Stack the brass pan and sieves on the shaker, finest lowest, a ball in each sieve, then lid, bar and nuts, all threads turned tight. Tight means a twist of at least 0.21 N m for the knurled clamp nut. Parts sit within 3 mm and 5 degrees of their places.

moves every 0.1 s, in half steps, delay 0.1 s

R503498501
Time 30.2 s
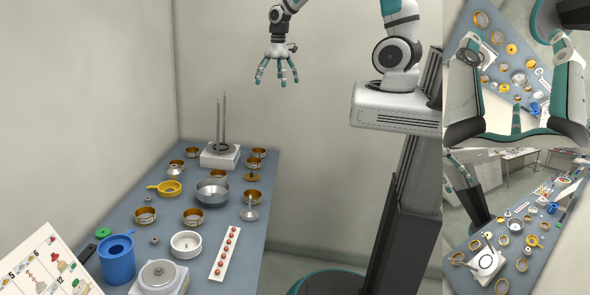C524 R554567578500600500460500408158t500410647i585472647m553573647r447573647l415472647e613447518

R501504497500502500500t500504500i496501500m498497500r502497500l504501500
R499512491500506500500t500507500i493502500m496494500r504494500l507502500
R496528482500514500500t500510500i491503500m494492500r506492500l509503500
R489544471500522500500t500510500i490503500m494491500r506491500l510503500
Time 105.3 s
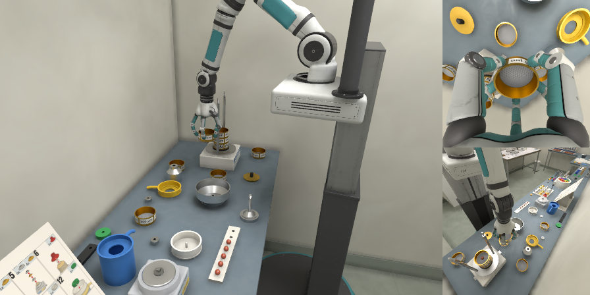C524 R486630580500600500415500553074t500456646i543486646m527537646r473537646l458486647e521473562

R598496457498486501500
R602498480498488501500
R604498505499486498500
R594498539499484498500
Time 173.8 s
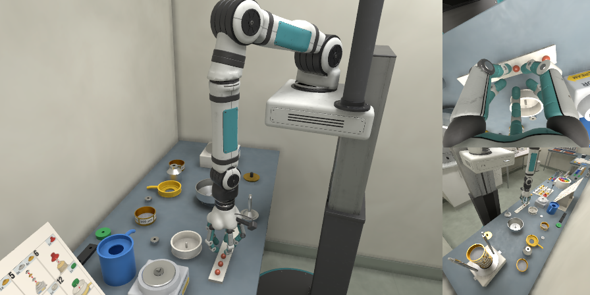C524 R498671444500600500400500500039t500472647i526491647m516522647r484522647l473491646e504506449

hold
R503506501t500504500i497501500m498497500r502497500l503501500
R503516501499498498500t500506500i495502500m497496500r503496500l504502500
R501530502
R501538502t500506500i495502500m497496500r503496500l505502500
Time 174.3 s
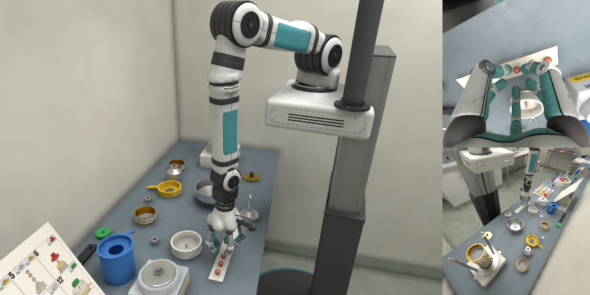C524 R498673444500600500400500499035t500475647i524492647m515521647r485521647l475492647e503508448

R501534502t500506500i495502500m497496500r503496500l505501500
R501522502t500506500i495502500m497496500r503496500l505501500
R501510502t500506500i495502500m497496500r503496500l505501500
Rt500506500i495502500m497496500r503496500l505502500
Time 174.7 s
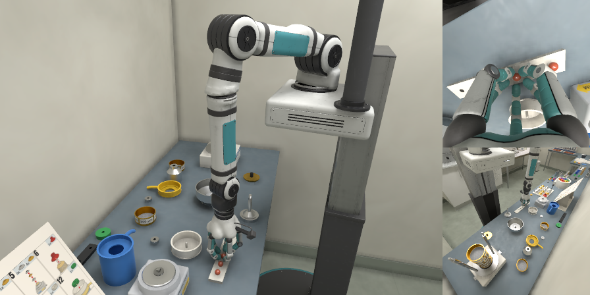C524 R498680444501600500400501499021t500483647i518494647m512516647r488516647l481494647e502516448

Rt500506500i495502500m497496500r503496500l505502500
Rt500501500i494502500m496495500r503496500l505502500
Rt500500499i499500500m499499500r504495500l505502500
Ri500500499m500500499r501499500l505502500
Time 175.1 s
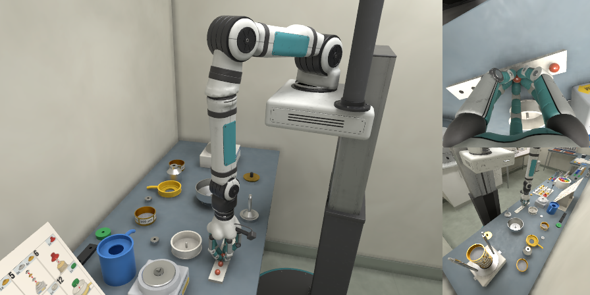C524 R498680444500600500400500499015t500486648i515496648m510513648r491513647l485495647e502516448

Rt500504498i495502498m497496498r502498498l502501499
Rt500508497i490504495m494492495r505494495l506502496
Rt500507497i490503496m494492496
Rt500505498i492503496m495493497r504495497l505501497
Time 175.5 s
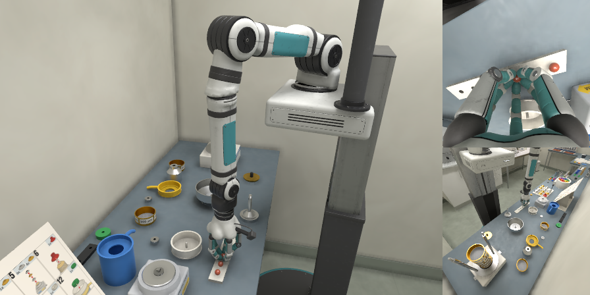C524 R498680444500600500400500499013t500486647i515495648m509513648r491512647l487496647e502516448

R501496502t500506497i491503495m495493496r505494496
R501486502l506502496
R502472503m495492495
R502446508
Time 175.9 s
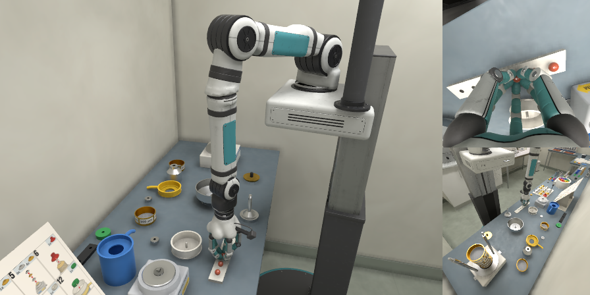C524 R498679444500600500400500499012t500487647i514496648m509512648r491511647l487496647e502514448

R505422516l506502497
R506406532
R508404547501502502500
R509412565
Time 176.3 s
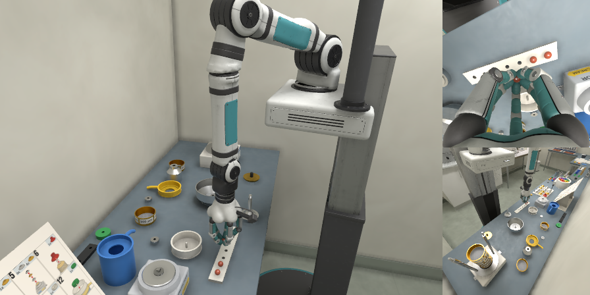C524 R498664448500600499400500499012t500487647i514496648m508512648r491511647l488496646e504499452

R509422579502504499500
R510438592502506499500
R513450600
R513462605500504500500
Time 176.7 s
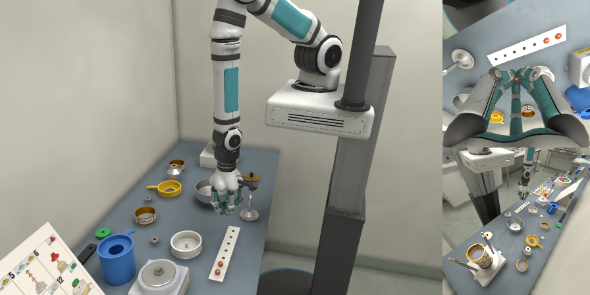C524 R500647464500600500400500502012t500487647i514496648m508512648r491511647l488496646e505483467

R514468607500506500500
R515472608
R512474608502504499500
R513474609502506499500
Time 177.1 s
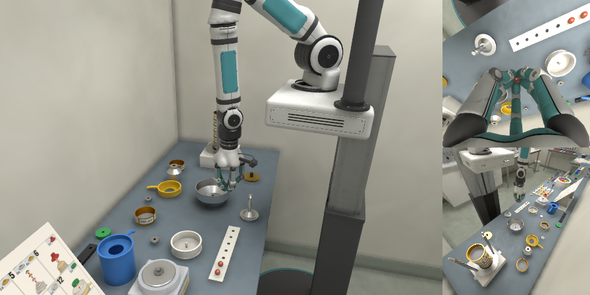C524 R503640487500600499400500505012t500487647i514496648m508512648r491511647l488496646e503475488

R515474608
R515474608501504502500
R517472607503506501500m496491495r506494496l505502497
R517472607502506499500
